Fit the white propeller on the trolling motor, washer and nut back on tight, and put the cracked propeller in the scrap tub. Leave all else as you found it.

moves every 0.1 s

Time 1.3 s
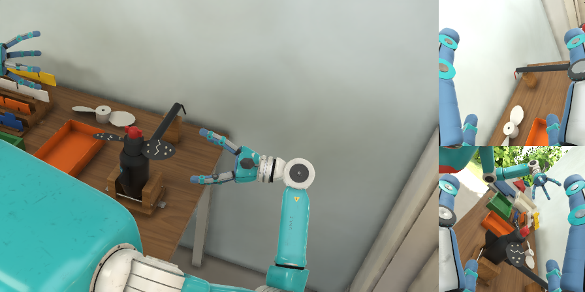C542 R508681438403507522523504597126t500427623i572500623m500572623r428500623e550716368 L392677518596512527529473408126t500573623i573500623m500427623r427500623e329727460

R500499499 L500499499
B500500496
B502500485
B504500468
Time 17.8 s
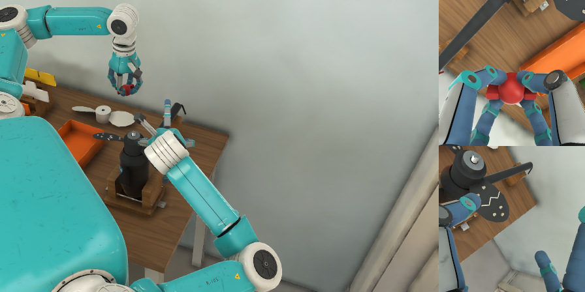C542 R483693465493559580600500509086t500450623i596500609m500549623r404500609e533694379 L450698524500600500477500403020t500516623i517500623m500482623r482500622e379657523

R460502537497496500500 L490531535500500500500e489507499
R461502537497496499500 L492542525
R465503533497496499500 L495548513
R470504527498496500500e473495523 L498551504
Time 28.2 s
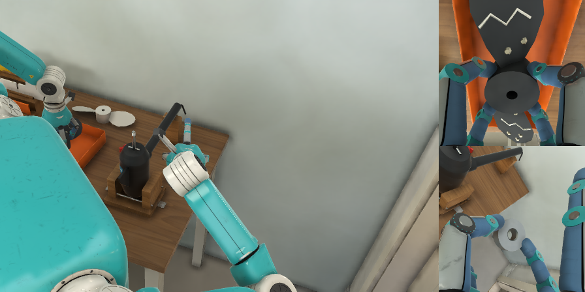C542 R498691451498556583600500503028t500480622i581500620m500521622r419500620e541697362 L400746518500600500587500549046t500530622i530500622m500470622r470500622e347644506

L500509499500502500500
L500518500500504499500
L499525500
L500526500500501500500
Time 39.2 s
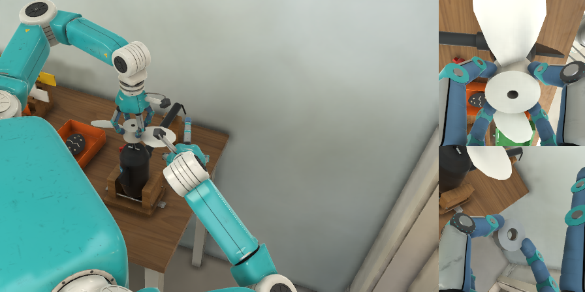C542 R498691451498556583600500503028t500480622i583500619m500521622r417500619e541697362 L462703487500600500554500416046t500531621i530500622m500471622r470500622e399652523

L498523500i465503480r535503480e499508502
L498522500t500480492i465503480r535503480
L498516500i465503480r536503480
L498511500i465503480r536503480
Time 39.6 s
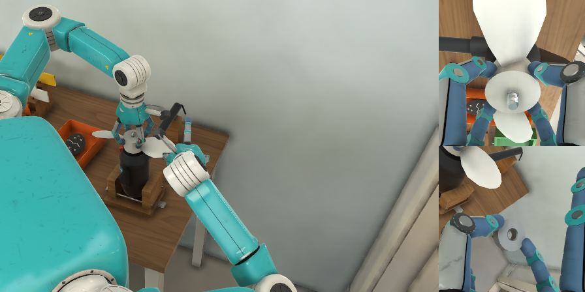C542 R498691451498556583600500503028t500480622i583500619m500521622r417500619e541697362 L462712487500600500554500416046t500531621i530500622m500471622r470500622e399656524

L498508500i465503480r536503480
L498507500i465504480r535504480
L498504500i465504480r535504480
Li465504480r535504480
Li465504480r535504480
Li464504480r535504480
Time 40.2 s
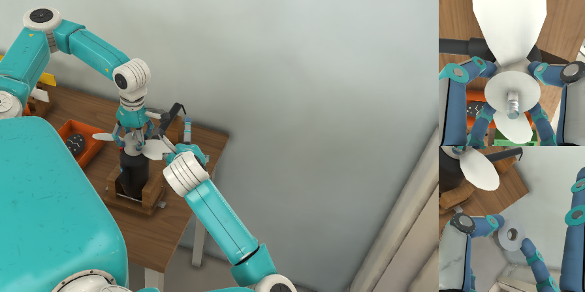C542 R498691451498556583600500503028t500480622i583500619m500521622r417500619e541697362 L462714487500600500554500416046t500531621i530500622m500471622r470500622e400657524

Lt500485495i472502487m500527488r528502487
Lt500495499i489501497m500510497r510501497
L498502500t500501500i501500500m500499500r499500500
Lt500502500i502500500m500498500r498500500
Lt500503500i503500500m500497500r497500500
Lt500503500i503500500m500496500r497500500
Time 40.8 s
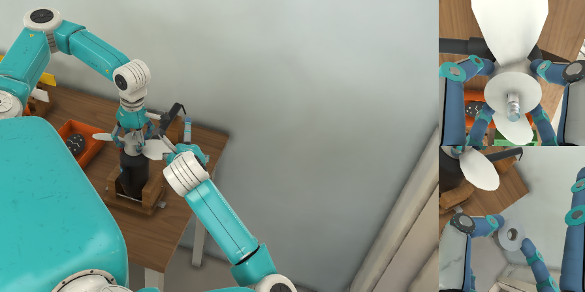C542 R498691451498556583600500503028t500480622i583500619m500521622r417500619e541698362 L461715487500600500554500416052t500534622i533500622m500469622r468500622e400657524

L499497499t500514501i514500501m500486501r486500501
L500487499t500515501m500486501
L500475499t500509501r489500501
L500462500500496500500m500494500
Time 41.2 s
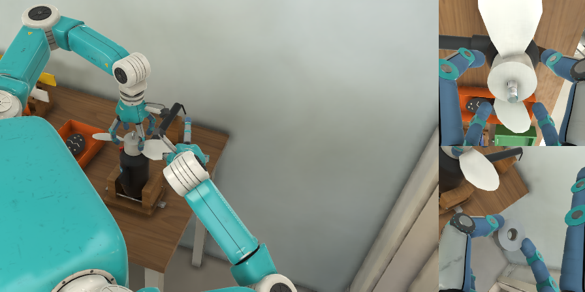C542 R498691451498556583600500503028t500480622i583500619m500521622r417500619e541697362 L461708487500600500554500416078t500547623i546500623m500456623r455500623e399655524

R498499501 L499454503500492500500r497500500
R492499506499499500500 L495459517501489500500
R484500513499498500500 L490470533501488500500m500499500
R476501522498497500500 L486484545500488500500
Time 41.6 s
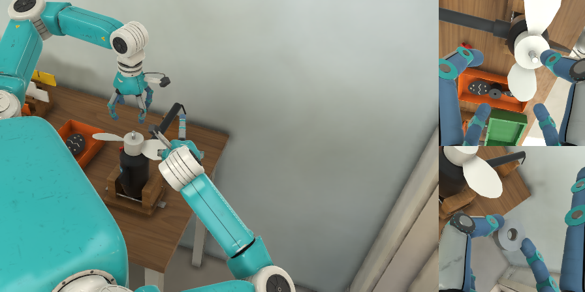C542 R493692455496557582600500505028t500480622i583500619m500521622r417500619e540697366 L459692497500600500567500426079t500547623i547500623m500454623r453500623e393648522

R470502528497497500500e482496535 L484494550500489500500e467497498
R466501531497497499500e478495538 L484499552500490500500
R463501532497496499500 L484501552500490500500
R463502533497496500500 L485508551500488500500
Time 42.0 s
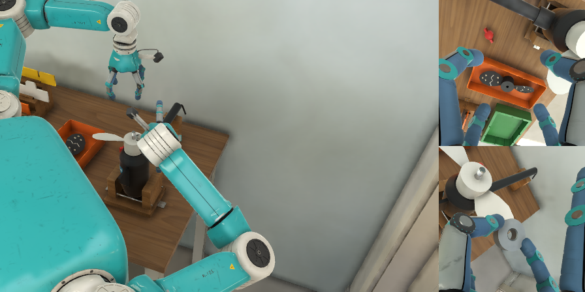C542 R478693469492561579599500511028t500480622i583500619m500521622r417500619e531694382 L451693520500600500579500438079t500547623i547500623m500454623r453500623e381648521

R463502533498496500500 L486516548500487500500
R465502531498496500500 L488529539500487500500
R469502527498497500500 L491540528501486500500
R477506520498497500500 L495548516501487500500
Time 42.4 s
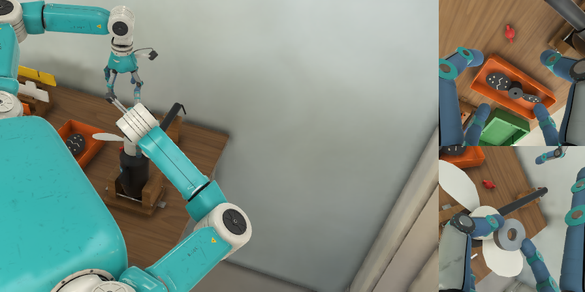C542 R464695482488564576599500516028t500480622i583500619m500521622r417500619e519689395 L447708536500600500590500456079t500547623i547500623m500454623r453500623e376652521

R485509514e485503510 L498552506500488500500
R492513507e491509503 L500553501500489499500
R497516501e497511498 L500553499501490499500
R500514499e500510496 L499553498501491500500
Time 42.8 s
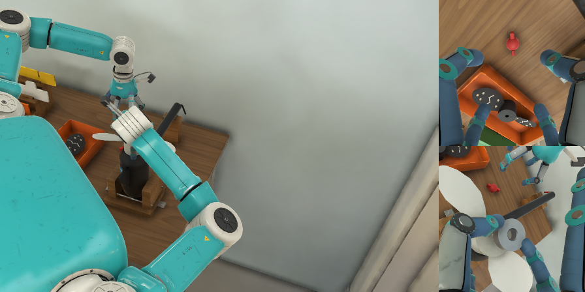C542 R461702485487564576599501517028t500480622i583500619m500521622r417500619e515691397 L446732537500600500596500471079t500547623i547500623m500454623r453500623e377660523

R501512499 L499553499500492500500
R500511499 L500549499
R499511499 L500544499500498499500e509519502
R499510499 L500533499e507515501
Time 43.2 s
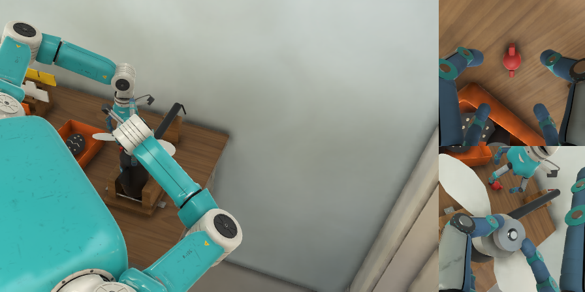C542 R461707485487564576599500517028t500480622i583500619m500521622r417500619e515695395 L446753537500600500597500477079t500547623i547500623m500454623r453500623e381669524

R499509500 L499522499e507510501
R499505500 L499511499e502506500
R499501499 Le500502500
hold
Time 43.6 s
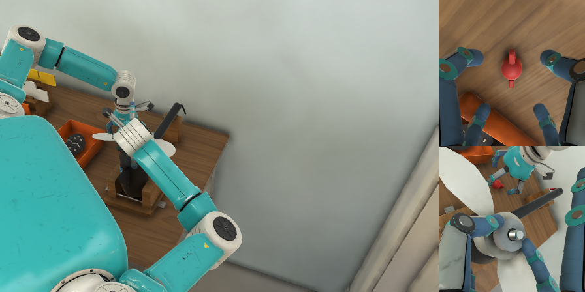C542 R461709485487564576599501517028t500480622i583500619m500521622r417500619e515696395 L446758537500600500597500477079t500547623i547500623m500454623r453500623e383672525

hold
hold
hold
Rt500508497i501500499m500487494r499500499 L500511501t500491500i492500500m500508500r508500500
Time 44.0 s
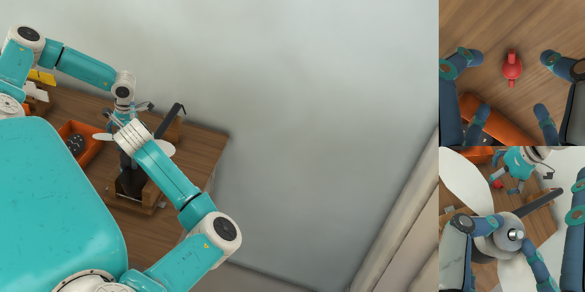C542 R461709485487564576599501517028t500480622i583500619m500521622r417500619e515696395 L446758537500600500597500477079t500546623i547500623m500454623r453500623e383672525

R499499500t500499500i501500500m500499500r499500500 L501523501t500488500i488500500m500512500r512500500
Rt500499500m500501500 L500524500t500488500i488500500m500512500r512500500
Rt500497500i501500499m500502500r499500499 L499517500t500488500i488500500m500512500r512500500
R499499499t500497500m500503500 L499508500t500488500i488500500m500512500r512500500
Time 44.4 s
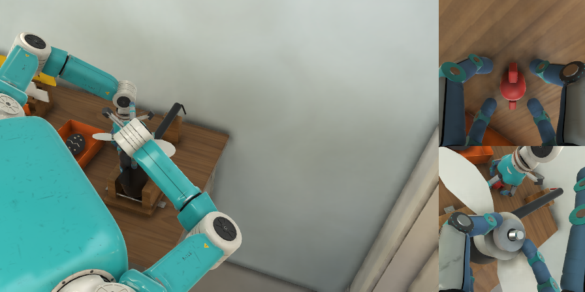C542 R461709485487564576599501517033t500477623i583500619m500523623r417500619e515696395 L447768537500600500597500477051t500531623i533500623m500467623r467500623e385677525

Rt500492500i504500497m500508500r496500497 Lt500488500i487500500m500512500r512500500
Rt500484500i509500494m500518500r491500494 L500499499t500488500i487500500m500513500r512500500
R500497499t500484500i510500492r489500492 Lt500489500i487500500m500513500r512500500
R499489499i509500493m500512500r491500493 Lt500496499i494500498m500506498r506500498
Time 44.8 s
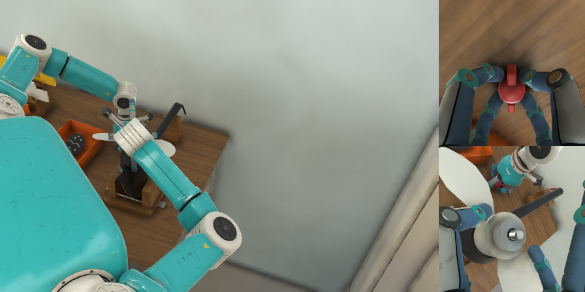C542 R461709485487564576599501517063t500462623i591500613m500538623r408500613e515696395 L447768537500600500597500477024t500518624i519500624m500480624r480500624e386678525

R499480499 Lt500487494i481500491m500519491r519500491
R500473498i506500495r497500497 Lt500479486i471500480m500531479r530500480
R504470495r497500497 L499497500t500474482i466500474m500535473r535500474
R515476485501501500500i503500497 L499489500i466500474m500535473
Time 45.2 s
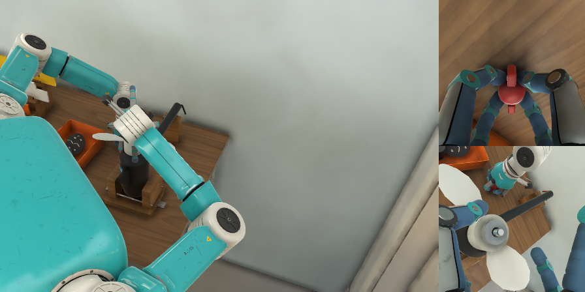C542 R463698483487564576599500517069t500459623i595500609m500541623r408500612e516690396 L447767537500600500597500477020t500516622i517500622m500482622r483500622e385678524

R526485474502503500500t500499500i502500498r496500496e523504481 L500479500m500535473
R534491467503504500500e528511472 L500468499
R537492464503504500500i501500499e530510467 L500458499
R537493463503504500500e529510464 L499451500
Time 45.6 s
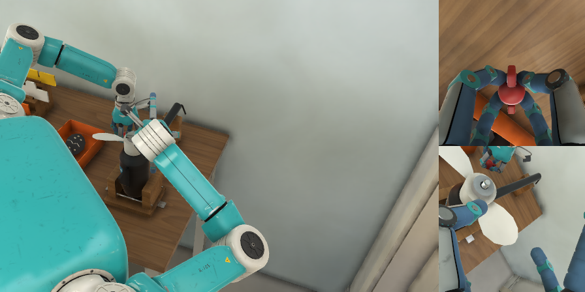C542 R478694469491560579599500511070t500458623i596500608m500541623r408500612e528693385 L447752537500600500597500477020t500516622i516500622m500482622r483500622e382671525

R537494463503505500500e526510462 L499448500500501501500
R536494465503504500500e524509461 L499446500500502501500
R534494468503504500500 L500446500500504500500
R527495473502503500500 L499446500500505500500
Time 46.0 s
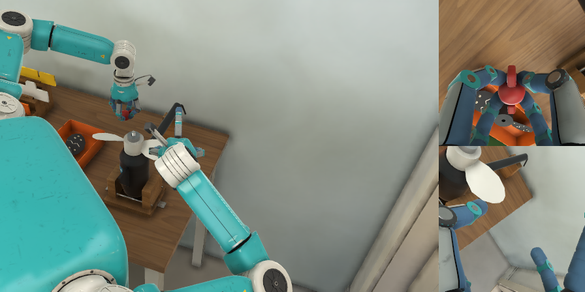C542 R494692454496557582600500505070t500458623i596500608m500541623r408500612e538697368 L447729537500600500596500473020t500516622i516500622m500482622r483500622e378661523

R519495480502502500500 L499446500500505500500
R510497490 L500447498500505500500
L501447495500506500500
R499499500 L503450487500506501500
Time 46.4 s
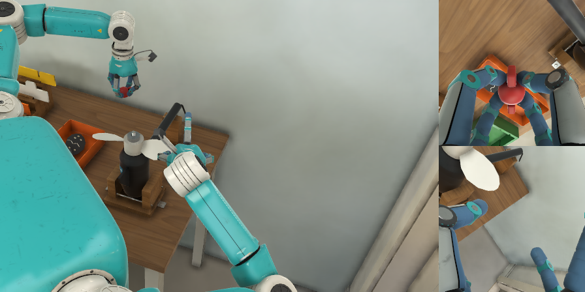C542 R498691451497556583600500504070t500458623i596500608m500541623r408500612e542698361 L447706535500600500594500465020t500516622i516500622m500482622r483500622e376653522

L505455477500507501500
L509466465500507500500e509488499
L512477457500507500500e512490500
L513488452500506500500e516494501
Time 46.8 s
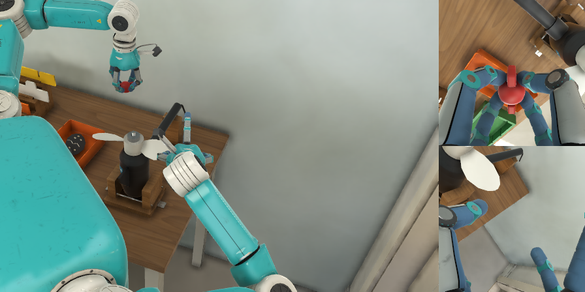C542 R498691451497556583600500504070t500458623i596500608m500541623r408500612e541697362 L452693519500600500589500455020t500516622i516500622m500482622r483500622e379648521

L514495450500505500500
L513498449500505500500
L513499450500505500500
L512500455499505500500
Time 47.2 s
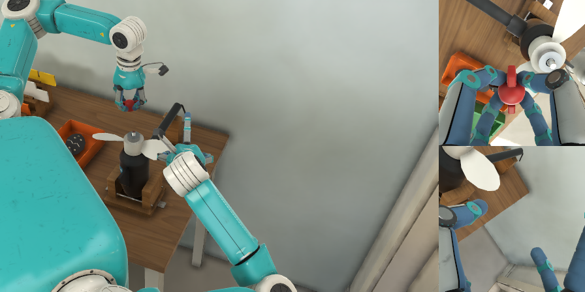C542 R498691451497556583600500504070t500458623i596500608m500541623r408500612e541697362 L458693497500600500586501448020t500516622i516500622m500482622r483500622e390648522

L510500462499504500500
L507505473500503500500
L504509483
L502512491
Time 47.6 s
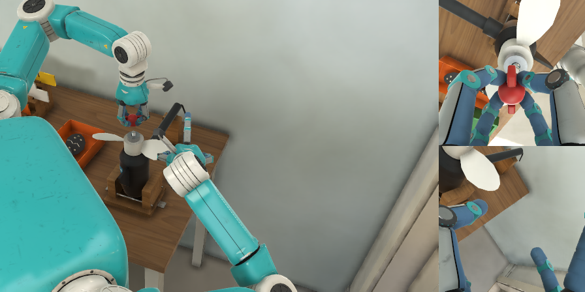C542 R498691451497556583600500504070t500458623i596500608m500541623r408500612e541697362 L462696487499600500584501445020t500516622i516500622m500482622r483500622e399648522

L500513496499500499500
L499508499i467500476
hold
hold
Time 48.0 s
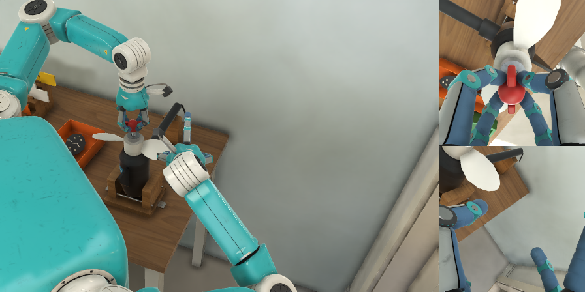C542 R498691451497556583600500504070t500458623i596500608m500541623r408500612e541697362 L462700486500600500584500445020t500516622i516500622m500482622r483500622e399650523

L501502499
L501505499
L501506499e502500500
L500506499
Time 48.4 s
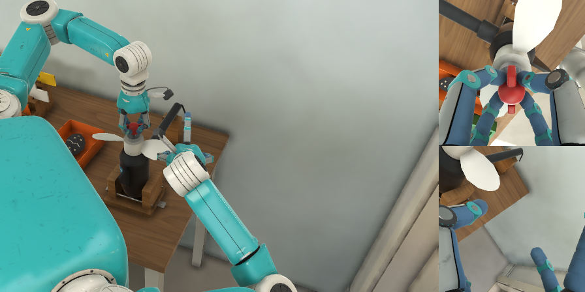C542 R498691451497556583600500504070t500458623i596500608m500541623r408500612e541697362 L462702486500600500584500445020t500516622i516500622m500482622r483500622e400651523

L499505499
L499505499500502500500
L500503500500510500500
L500500499500520500500
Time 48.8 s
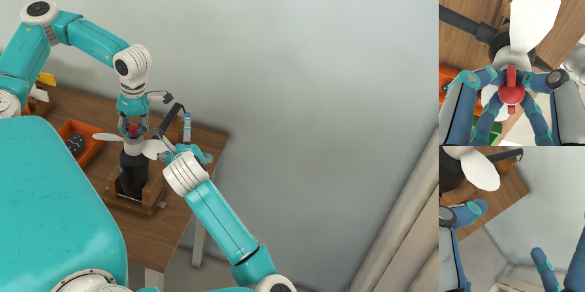C542 R497691451497556583600500504070t500458623i596500608m500541623r408500612e541697362 L462704486500600500578500437020t500516621i516500622m500482622r483500622e400651523

L500500499500532500500
L500500500500542500500
L500500500500547500500
L500500500500544501500
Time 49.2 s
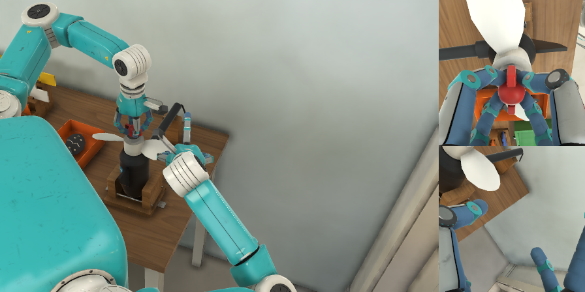C542 R497691451497556583600500504070t500458623i596500608m500541623r408500612e541697362 L462704486500600500527500404020t500516622i516500622m500482622r483500622e400653523

R500499500 L501500500500528501500
Le500498500
Lm500536472
hold
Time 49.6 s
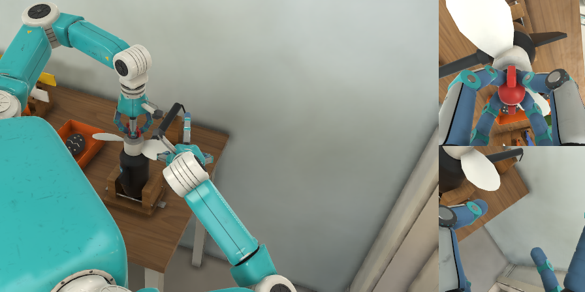C542 R498691451497556583600500504070t500458623i596500608m500541623r408500612e541698362 L462704486499600500512500401020t500516622i516500622m500482622r482500622e401653523

Lt500481489i474500484m500529481r527500483
L501499500t500493497i490500496m500511495r510500496
Lt500501500i501500500m500499500r499500500
Lt500502500i502500500m500498500r498500500
L500499500t500503500i503500500m500497500r498500500
Lt500504500i504500500m500497500r497500500
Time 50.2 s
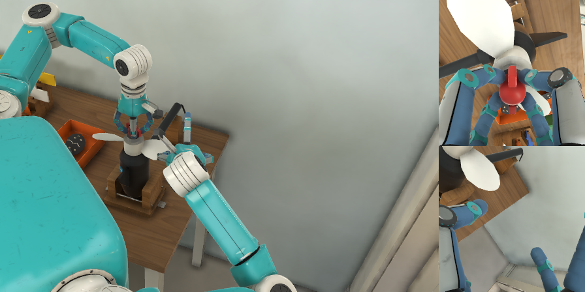C542 R498691451497556583600500504070t500458623i596500608m500541623r408500612e541697362 L462704486499600500512500401027t500519622i519500622m500479623r479500622e401653523

Lt500514500i513500500m500488500r487500500
Lt500521501i521500501m500480501r477500500
L502498497t500523501i524500501m500477501r476500501
L514496483m500483500r484500500
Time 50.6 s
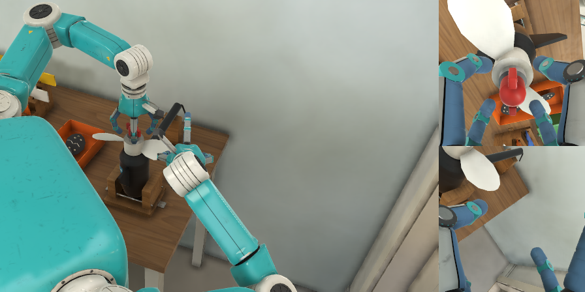C542 R497691451497556583600500504070t500458623i596500608m500541623r408500612e541697362 L463704485500600500512500401067t500541623i539500623m500460624r458500623e401653523

L524493468i511500500r492500500
L515495462t500503500
L497497465500500499500m500498500
L477499478t500501500
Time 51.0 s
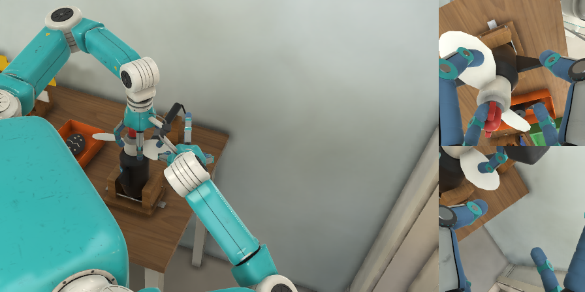C542 R498691451497556583600500504070t500458623i596500608m500541623r408500612e541697362 L467702470500600500511500401080t500546623i546500623m500452623r454500623e415653520

L467499493
L470500513
L482500528
L503500531m500497500
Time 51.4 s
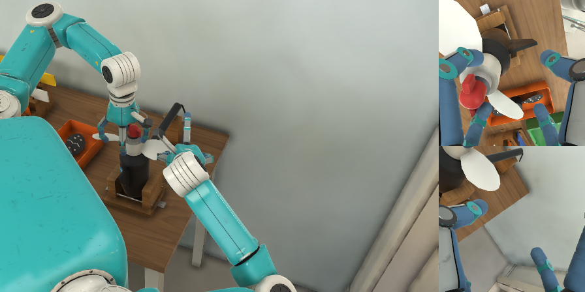C542 R497691451497556583600500504070t500458623i596500608m500541623r408500612e541697362 L458702477500600500511500401076t500546623i546500623m500457623r454500623e404652523

L523500524m500496500e503502500
L531500504m500495500
L528499484m500495500
L512498472
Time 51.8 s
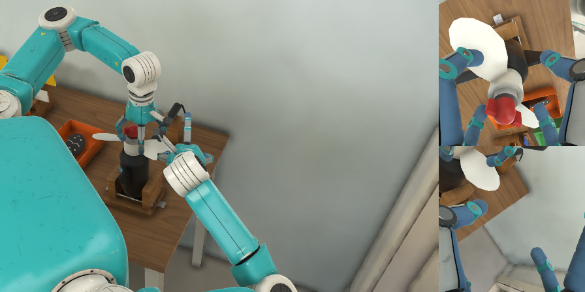C542 R498691451497556583600500504070t500458623i596500608m500541623r408500612e541698362 L469703476500600500512500401083t500546623i546500623m500450623r454500623e411653522

L493498468
L475499479m500503500
L466499497m500505500
L470500517
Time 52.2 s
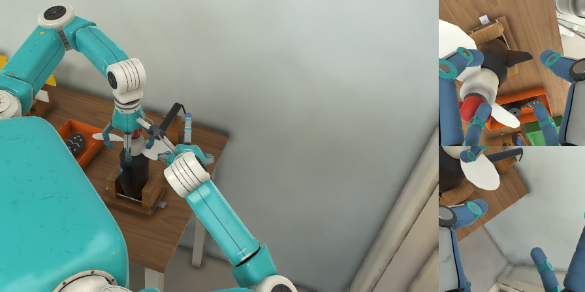C542 R498691450497556583600500504070t500458623i596500608m500541623r408500612e541697362 L460702470500600500511500401077t500547623i546500623m500455623r454500623e411652521

L484500531
L507500530
L525500520m500496500
L531500500m500496500e526501496
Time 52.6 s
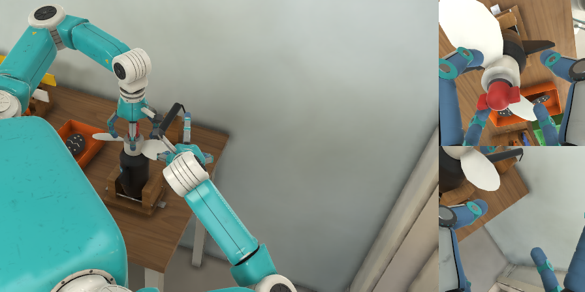C542 R498691451497556583600500504070t500458623i596500608m500541623r408500612e541698362 L465703481500600500512500401079t500547623i546500623m500454623r454500623e405654523

L526499482m500496500
L508498470
L489499469
L473499483m500503500
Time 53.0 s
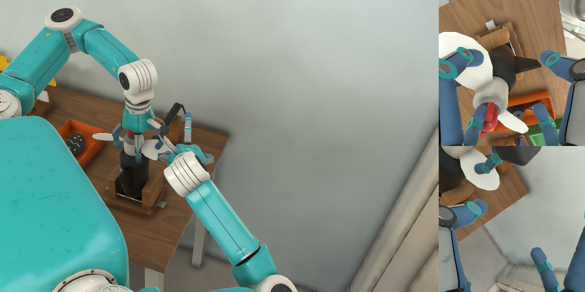C542 R498691451497556583600500504070t500458623i596500608m500541623r408500612e541697362 L466703470500600500511500401083t500547623i546500623m500450623r454500623e415653520

L466499501m500504500
L472500520m500501500
L488500532
L511500529m500497500
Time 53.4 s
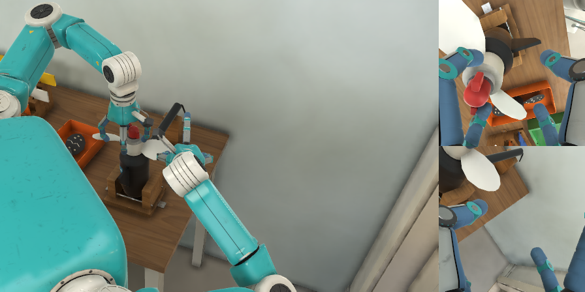C542 R497691451497556583600500504070t500458623i596500608m500541623r408500612e541697362 L459703478500600500511500401076t500547623i546500623m500457623r454500623e403653523

L527500517m500495500
L530500496
L524499479m500496500
L505498470e524495493
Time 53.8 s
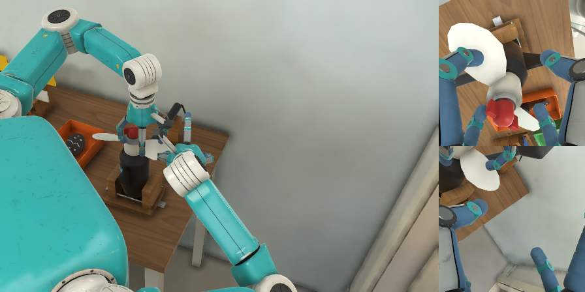C542 R498691451497556583600500504070t500458623i596500608m500541623r408500612e541697362 L470703475500600500512500401084t500547623i546500623m500449623r454500623e413655521

L485498471
L470499485m500504500
L465500504m500504500
L475500523
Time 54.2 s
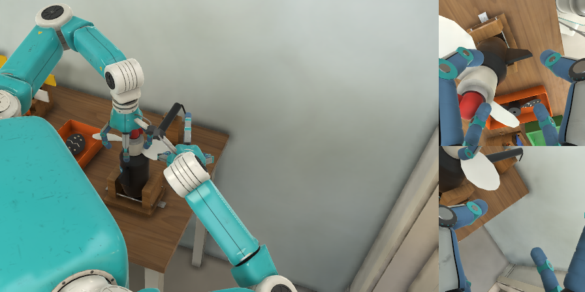C542 R498691450497556583600500504070t500458623i596500608m500541623r408500612e541697361 L459703471500600500511500401077t500547623i546500623m500456623r454500623e409653522

L493500532
L514500526
L527500514m500496500
L521499505m500496500
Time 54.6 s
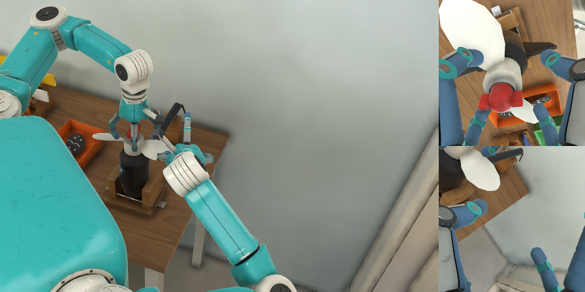C542 R498691451497556583600500504070t500458623i596500608m500541623r408500612e541697361 L465704481500600500512500401079t500547623i546500623m500454623r454500623e406654523

Lm500496500
hold
Lm500500501
L498499501500501500500t500496500i496500500m500504500r504500500
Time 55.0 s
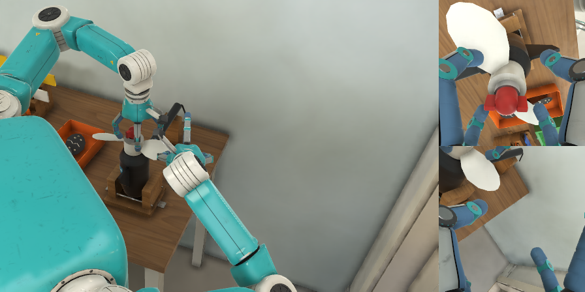C542 R498691451497556583600500504070t500458623i596500608m500541623r408500612e541697361 L466704481500600500511500401082t500547623i546500623m500451623r454500623e407655523

L492501510500503500500t500488500i488500500m500512500r512500500
L486502517500505500500t500488500i488500500r512500500
L488501513t500488500i488500500m500512500r512500500
Lt500487500i488500500m500512500r512500500
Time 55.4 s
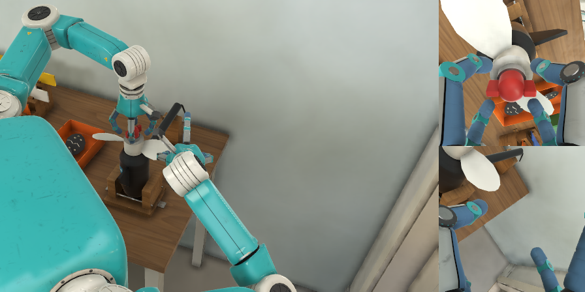C542 R497691451497556583600500504070t500458623i596500608m500541623r408500612e541697361 L461705486500600500507500400056t500533623i534500623m500463623r466500623e400655524

Lt500487500i488500500m500512500r512500500
Lt500487500i488500500m500512500r512500500
Lt500488500i487500500m500512500r512500500
Lt500494500i489500500m500512500r511500500
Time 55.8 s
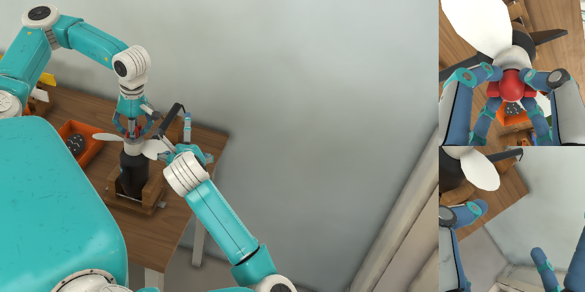C542 R498691451497556583600500504070t500458623i596500608m500541623r408500612e541697361 L462705486500600500507500400028t500519624i521500624m500477624r479500624e400655524

Lt500499500i494500500m500506500r506500500
Lt500500499i499500499m500506499
Lt500492497i491500496m500507497r509500496
L499499500500503500500t500484492i479500489m500518490r520500489
L500499500500517500500t500477487i470500481m500527483r529500481
